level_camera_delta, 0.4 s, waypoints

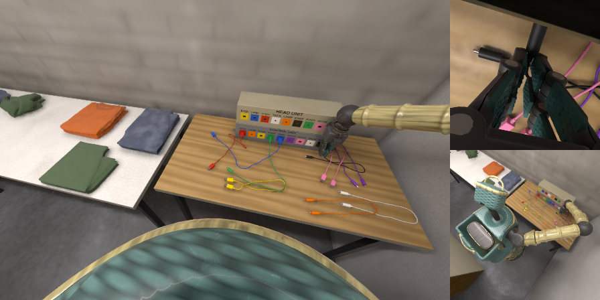R 510 639 547, 1 100 2, 97 0 -23, 8. Base. Camera 702, 0 76 66, 100 0 0

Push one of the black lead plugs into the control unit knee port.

R505500519503500499501 B500500500
